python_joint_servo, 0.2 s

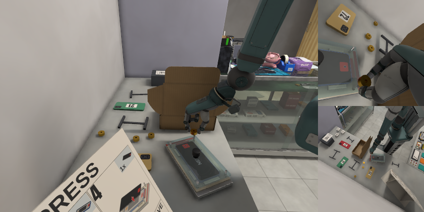R joints -33 31 139 -27 0, 403 238 66, 0 0 -100, 84 55 0, 9, tips 15 30 124, 15 64 126, 7 45 63. Torso joints 722. Base. Camera 78 664 452, 68 -55 -49, -62 -78 1
arm.servo_j([-0.572, 0.540, 2.431, -0.477, -0.007])
arm.gripper.move(0.009)
arm.move_thumb(0.015, 0.030, 0.124)
arm.move_index(0.015, 0.064, 0.126)
arm.move_middle(0.007, 0.045, 0.063)
torso.move(0.722)
base.move(0.000, 0.000, 0.000)

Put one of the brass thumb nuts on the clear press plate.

arm.servo_j([-0.570, 0.553, 2.437, -0.491, 0.001])
arm.gripper.move(0.000)
arm.move_thumb(0.016, 0.042, 0.121)
arm.move_index(0.017, 0.052, 0.122)
arm.move_middle(0.007, 0.044, 0.063)
